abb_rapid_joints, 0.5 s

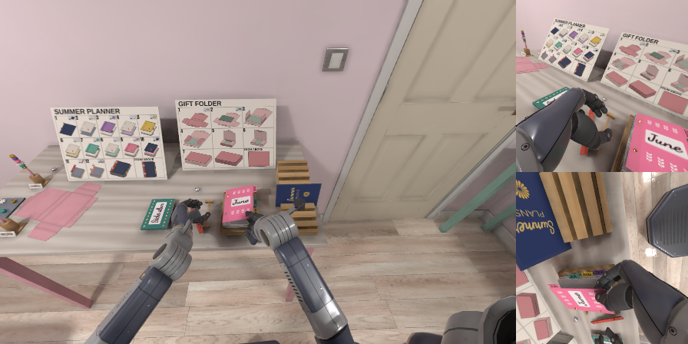R joints -41 9 15 102 -4 -75 168, 503 -10 80, 81 51 -30, -17 -29 -94, 0, tips 14 42 124, 25 53 125, 7 53 125, -10 43 56, -22 42 51. L joints 83 24 -112 104 -25 -45 111, 534 145 82, 60 -48 -64, -70 -70 -13, 30, tips 15 -24 124, 24 -69 125, 7 -70 125, -10 -40 66, -21 -39 60. Torso joints 601. Base. Camera 114 -6 665, 71 -6 -70, -8 -100 0
T_ROB_R: MoveAbsJ [-41.0,9.3,14.8,102.1,-4.0,-75.0,167.7], vmax, fine, tool0;
T_ROB_R: g_MoveTo 0.0;
T_ROB_R: Set_thumb [14.2,41.8,124.1];
T_ROB_R: Set_index [24.5,53.1,125.1];
T_ROB_R: Set_middle [7.1,53.0,125.0];
T_ROB_R: Set_ring [-10.2,43.1,56.0];
T_ROB_R: Set_little [-22.0,41.6,51.0];
T_ROB_L: MoveAbsJ [83.2,24.0,-112.4,104.0,-24.9,-45.2,111.0], vmax, fine, tool0;
T_ROB_L: g_MoveTo 30.1;
T_ROB_L: Set_thumb [14.7,-24.4,124.0];
T_ROB_L: Set_index [23.6,-69.3,125.2];
T_ROB_L: Set_middle [6.8,-69.7,125.3];
T_ROB_L: Set_ring [-9.8,-40.4,66.2];
T_ROB_L: Set_little [-21.5,-38.6,59.6];
Set_torso [600.7];
Set_base [0.0,0.0,0.0];

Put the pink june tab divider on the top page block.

T_ROB_R: MoveAbsJ [-42.1,13.0,13.1,100.6,-10.1,-81.0,167.8], vmax, fine, tool0;
T_ROB_R: g_MoveTo 0.4;
T_ROB_R: Set_thumb [18.2,56.8,118.1];
T_ROB_R: Set_index [21.7,45.5,122.3];
T_ROB_R: Set_middle [5.7,43.5,119.6];
T_ROB_R: Set_ring [-10.8,42.8,55.5];
T_ROB_R: Set_little [-21.6,41.5,50.9];
T_ROB_L: g_MoveTo 29.7;
T_ROB_L: Set_thumb [14.8,-24.8,124.0];
T_ROB_L: Set_index [23.4,-68.9,125.1];
T_ROB_L: Set_ring [-9.9,-40.1,65.4];
T_ROB_L: Set_little [-21.0,-38.6,59.0];
